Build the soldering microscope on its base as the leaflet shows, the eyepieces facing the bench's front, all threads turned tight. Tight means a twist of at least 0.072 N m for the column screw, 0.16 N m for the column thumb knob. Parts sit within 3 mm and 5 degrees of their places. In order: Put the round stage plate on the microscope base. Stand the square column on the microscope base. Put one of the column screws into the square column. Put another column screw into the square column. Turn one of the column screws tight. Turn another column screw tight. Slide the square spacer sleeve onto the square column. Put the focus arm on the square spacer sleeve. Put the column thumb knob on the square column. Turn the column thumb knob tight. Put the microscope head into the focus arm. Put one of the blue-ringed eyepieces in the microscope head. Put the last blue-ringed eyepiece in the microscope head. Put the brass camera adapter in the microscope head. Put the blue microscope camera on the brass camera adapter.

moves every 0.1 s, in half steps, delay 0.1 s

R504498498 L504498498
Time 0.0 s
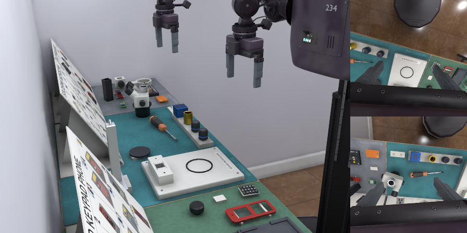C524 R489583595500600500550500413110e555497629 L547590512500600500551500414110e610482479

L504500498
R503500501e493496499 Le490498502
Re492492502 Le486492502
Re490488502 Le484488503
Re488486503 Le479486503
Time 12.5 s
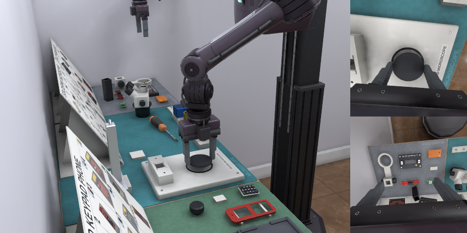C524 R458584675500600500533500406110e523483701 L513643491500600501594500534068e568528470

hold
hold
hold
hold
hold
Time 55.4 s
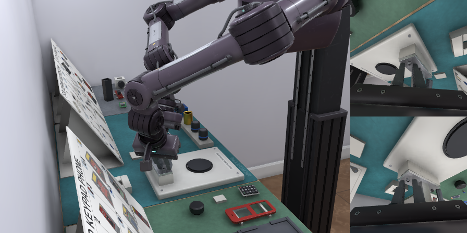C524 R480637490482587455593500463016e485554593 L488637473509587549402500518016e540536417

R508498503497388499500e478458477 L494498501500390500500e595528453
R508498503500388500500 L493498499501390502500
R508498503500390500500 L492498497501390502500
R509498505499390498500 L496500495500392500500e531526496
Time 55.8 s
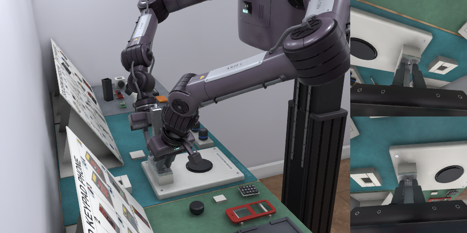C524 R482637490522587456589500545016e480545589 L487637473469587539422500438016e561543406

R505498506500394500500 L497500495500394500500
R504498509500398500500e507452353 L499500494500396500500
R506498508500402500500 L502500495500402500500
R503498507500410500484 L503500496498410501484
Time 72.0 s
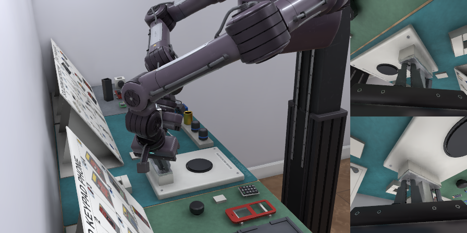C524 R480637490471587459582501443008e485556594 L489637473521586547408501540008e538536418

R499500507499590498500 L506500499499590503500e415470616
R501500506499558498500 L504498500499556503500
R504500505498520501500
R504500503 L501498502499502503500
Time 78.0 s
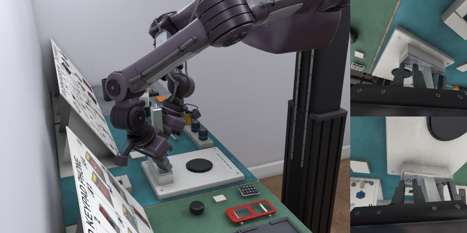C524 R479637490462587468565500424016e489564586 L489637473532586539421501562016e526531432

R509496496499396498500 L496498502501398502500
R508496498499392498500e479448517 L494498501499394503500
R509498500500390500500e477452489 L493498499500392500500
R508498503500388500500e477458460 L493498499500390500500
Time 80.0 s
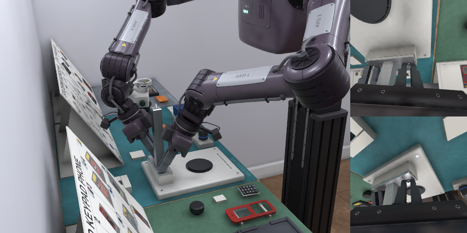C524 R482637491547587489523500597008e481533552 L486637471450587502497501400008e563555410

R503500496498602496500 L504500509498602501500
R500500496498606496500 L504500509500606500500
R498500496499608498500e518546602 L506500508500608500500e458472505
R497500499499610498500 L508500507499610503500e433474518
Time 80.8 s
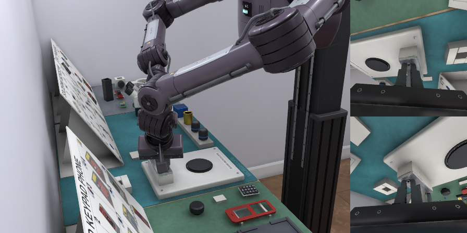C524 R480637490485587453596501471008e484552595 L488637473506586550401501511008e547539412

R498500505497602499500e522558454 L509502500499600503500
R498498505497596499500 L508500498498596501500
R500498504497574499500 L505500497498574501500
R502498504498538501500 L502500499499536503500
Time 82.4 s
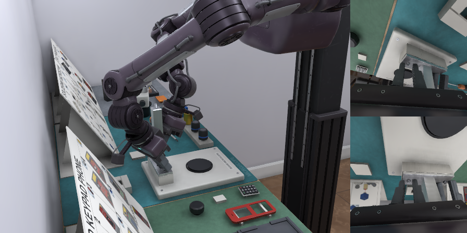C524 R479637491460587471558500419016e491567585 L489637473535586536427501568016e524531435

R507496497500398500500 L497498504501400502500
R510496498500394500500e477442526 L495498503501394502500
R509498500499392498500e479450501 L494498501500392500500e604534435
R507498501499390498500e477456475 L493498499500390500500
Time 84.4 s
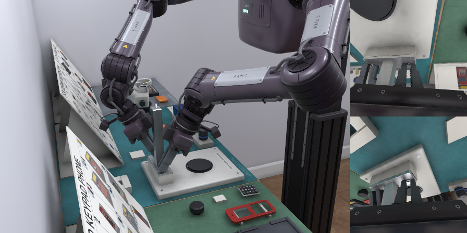C524 R483637491548587494514499599008e483532548 L486637471450587498506501400008e562556411

R501500497497600499500e481544642 L502502510500600500500e510454475
R501500497498604496500 L504502509498606501500
R499500498500606496500 L506502508498608501500
R497500499501610497500e522544589 L506502508498610501500
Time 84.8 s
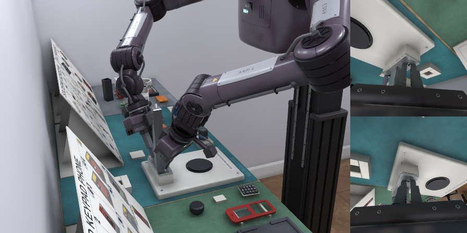C524 R482637490529587460579501561008e478541579 L486637472463586534434501425008e565546405

R496500500499610498500 L508502507498610501500
R496500502498610496500e523540538 L509502505498610501500e403472544
R495500504498608496500 L509502505499610503500e391466561
R495500504499606498500 L510502502499606503500e387466578
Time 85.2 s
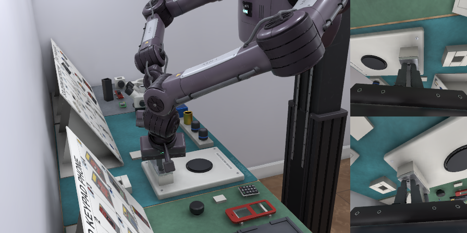C524 R480637490485587453596500470008e484553595 L488637473506586550401501510008e545538413

R496500506499602498500 L510502502498604501500e386468601
R499500507499598498500 L509502500498600501500e398466615
R499500507500590500500 L506500499499590503500
R503498505498556501500 L504500500499556503500
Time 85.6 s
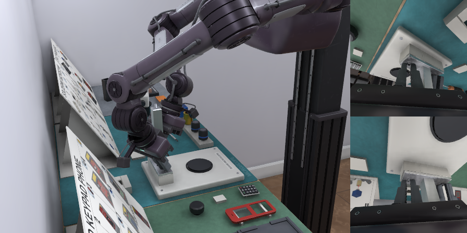C524 R479637490459587473556500417008e488563588 L489637472536586536429501570008e527532430

R504498503498520501500 L503500501499520503500
R504498503
hold
R504498503500498500510 L501500502500500500510
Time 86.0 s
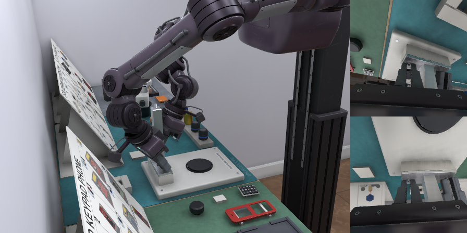C524 R479637491455587479541500409008e493570582 L489637472541587529441500581008e522529439

R504498503500498500508 L501500502500500500508
hold
hold
R504500503
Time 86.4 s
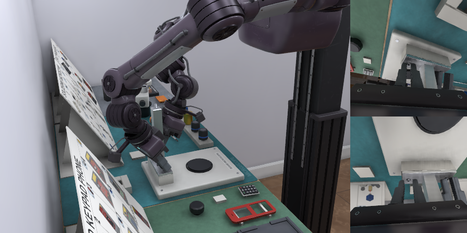C524 R479637491455586479542499409018e493570583 L489637472541586529441500581008e522529439

hold
R503500501502496499500 L503498501500496500500
R504498498502464499500 L502498504500464500500
R505498496500428500500 L503498505500428500500
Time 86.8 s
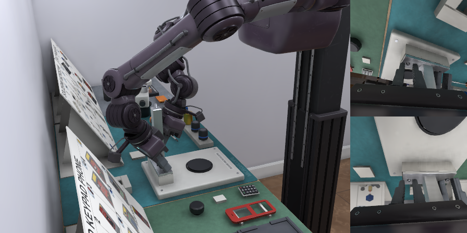C524 R479637491457587477546500411016e493570583 L489637473539587531437500578016e522530439

R506496495500408500500 L499498503500408500500
R509496496500398500500e471430545 L496498502500400500500
R509496496497394499500e475438527 L496498500500394500500
R506498499497392499500e479452503 L494498501501392502500
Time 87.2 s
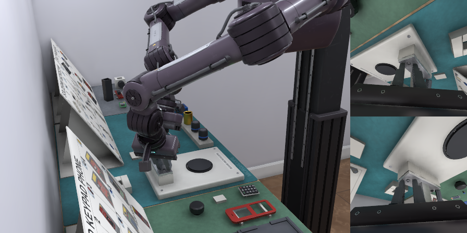C524 R480637490482587455593500463016e485555594 L488637473510587549402501518016e539537417

R508498503500388500500 L494498501501392502500
R508498503500388500500 L495498498500390500500e578524469
R508498503499390498500 L495498498500390500500
R507498506499390498500 L495498498501390502500
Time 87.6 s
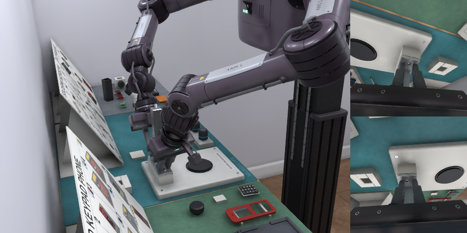C524 R482637490527587459584500555016e479543584 L487637473466587536429500430016e564545405

R508498507500394500500e492452367 L497500495501394502500e510532506
R506498508500398500500e507450353 L499500494500398500500
R504498509500402500500 L502500495500402500500
R503500507500410500484 L503502496498410501484
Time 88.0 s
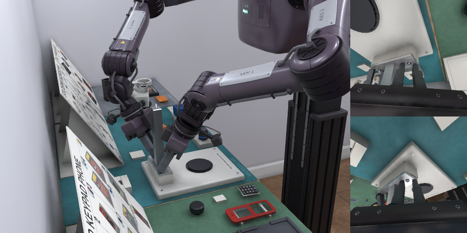C524 R483637491548587486528500596016e479535563 L486637471450587505491501400016e565550407

R502498504500444500500 L502500499498444501500
R503498501501480502500 L501498502498480501500
hold
hold
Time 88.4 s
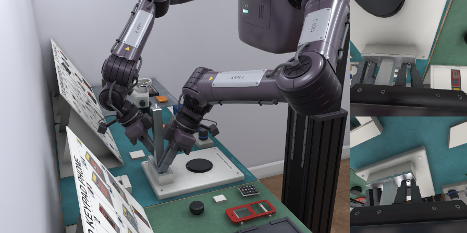C524 R483637492549587504494499600008e485531543 L486637471451586487526500403008e561559413

hold
R504500503499504498500 L502500504500506500500
R505500502499536498500 L500500504499536498500
R506502499498572501500 L502500508501572497500
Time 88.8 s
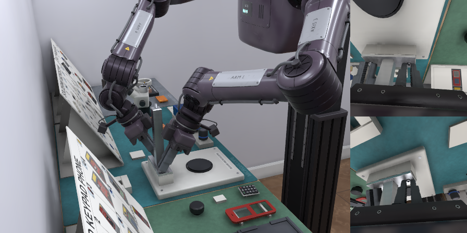C524 R483637491550587501499499600008e485531543 L486637471450586490520500402008e561559413

R505502497497592499500 L502500508500592500500e522444463
R503500496499600498500e483544637 L502500510498600501500e511452472
R500500496501604497500 L504500509498606501500e495466489
R498500496498608496500 L506500508500608500500e471470500
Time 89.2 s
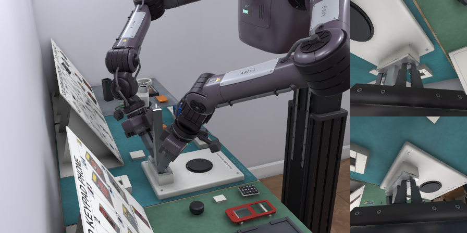C524 R482637490537587468565500576008e478538572 L486637472457587525451501413008e566548405

R498500496498610496500 L506502508498608501500
R497500499499612498500e525542566 L508502507498610501500
R496500500499610498500 L509502505498608501500
R496500502498608496500 L509502505499608503500
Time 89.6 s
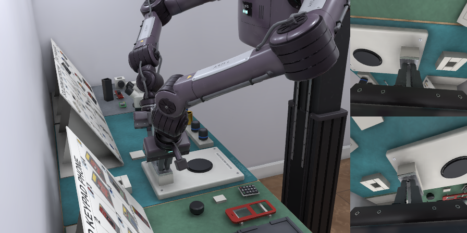C524 R481637490500587451600501501008e482548593 L487637473491586550402501480008e556541407

R495500504496606497500e519546484 L510502502499604503500e388464580
R496500506497604499500 L510502502498602501500
R498500505499598498500 L509502500498598501500
R498500505499590498500 L506500499498590501500
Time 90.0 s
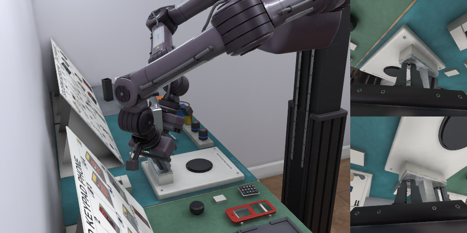C524 R479637490465587466570500429008e487559591 L489637473529586542418501557008e532534424

R500498504498556501500 L504500500499556503500
R502498504498520501500 L503500501499520503500
R504498503498504501500
hold
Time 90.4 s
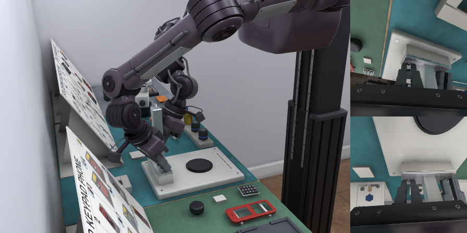C524 R479637491455587479542500409008e494570583 L489637472541586529442501581008e522530439

hold
R504498503500500500510 L501500502500498500510
R504498503502500499508 L501500502500500500508
hold
R501498502500500500500
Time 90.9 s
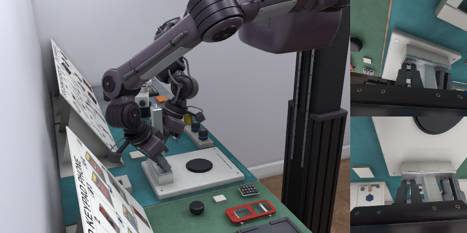C524 R479637491455587479542500409012e494570583 L489637472541586529441501581008e521530439

R500498500500496500500 L504498503500494500500
R504498498500464500500e466454523 L502498504500464500500
R505498496500428500500 L502500504500428500500
R505498496500408500500 L501498502500408500500e587530394
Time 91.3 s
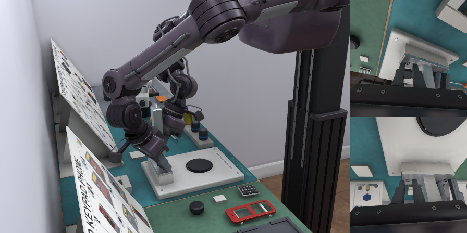C524 R479637491458587474552500415016e491567585 L489637473538586534432501574016e524531435

R509498496500398500500 L498498501498400501500
R510496498500394500500 L495498503498394501500
R509498500499390498500e480452505 L494498501501392502500e605536432
R508498503499390498500e475452476 L493498499501390502500
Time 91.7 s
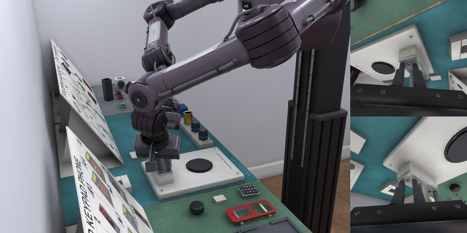C524 R481637490486587453596500473016e484552595 L488637473504587549400501507016e546539413

R508498503499388498500 L493498499500388500500
R508498503499390498500 L495498498500390500500
R507498506500392500500 L496500495501392502500e536528496
R506498508500394500500 L497500495501394502500
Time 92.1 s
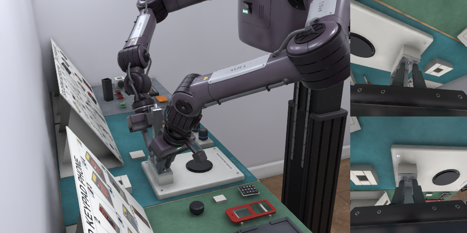C524 R482637490527587459584500555016e479543584 L486637473466587535429500430016e564545405

R506498508500396500500e506454351 L499500494500398500500
R506498508500402500500e529458347 L502500495500402500500e469546532
R503500507500410500484 L503500496498410501484
R502498504500444500500 L502498499498444501500
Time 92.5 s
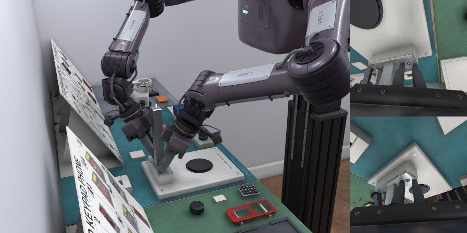C524 R483637491549587491520500598016e480533555 L486637471450587501500501400016e564553409

R504498503500480500500 L501500502498480501500
hold
hold
hold
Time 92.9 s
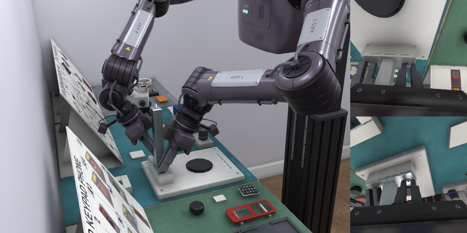C524 R483637492550587503494500600008e485531543 L486637471451586488525500403008e561559413

R504500503500504500500 L501500502500504500500
R503500501500536500500 L500500504500536500500
R504502498500572500500 L499500507500574500500
R503502496497592499500 L500500509499592498500
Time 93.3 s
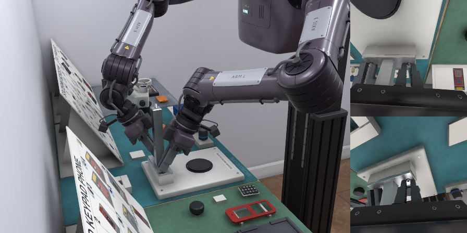C524 R483637491549587498506499600008e483532548 L486637471450586494514501401008e562556411

R501500497499600498500e480544640 L502500510497600499500e509454478
R499500498499604498500 L504500509498606501500e492462488
R499500498499608498500 L504500509500608500500e473470499
R497500499499610498500 L506500508500608500500e448472512
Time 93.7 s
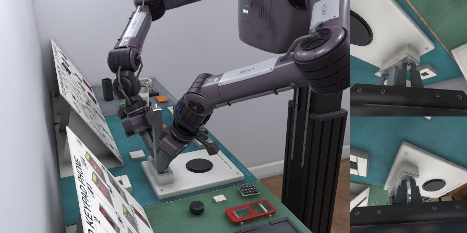C524 R482637490533587464573501569008e478541579 L486637472460587530442501419008e565546405

R496500500498610496500 L508500507499608503500e426476526
R496500502498608496500 L510500506499610503500e405472543
R495500504499608498500 L509500505499608503500
R496500506499606498500e516542482 L510500502498604501500
